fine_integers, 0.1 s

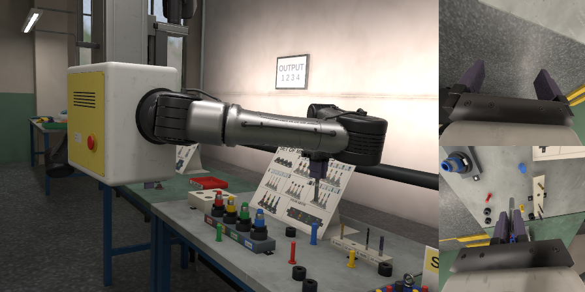R 518 -249 241, 0 -1 -100, 99 -17 0, 11. L 257 369 118, 0 0 -100, 0 -100 0, 94. Base. Camera -395 -918 458, 62 78 -13, 78 -62 4
51835,-24914,24148,23993,20226,-70,1109,25656,36860,11796,31411,2,-9,9400,0,0,0

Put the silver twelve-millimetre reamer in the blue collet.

47343,-20696,24160,24020,20280,-82,683,25658,36863,11799,31415,3,-6,9400,4,8,0
